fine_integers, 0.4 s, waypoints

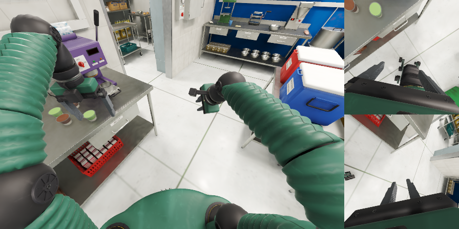R 496 -213 218, 58 0 -82, 82 0 58, 32. L 450 229 278, 0 0 -100, 0 -100 0, 110. Base. Head -9 48. Camera 109 -16 611, 66 -10 -74, -16 -99 0
49635,-21270,21819,18743,18672,5904,3196,45039,22941,27801,-31409,4,5,11000,0,0,0,-1578,8386

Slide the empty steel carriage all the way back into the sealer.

49695,-21171,21806,18724,18673,5892,3196,45107,23043,27751,-31422,1,32,11000,12187,-2720,2528,-1576,8386
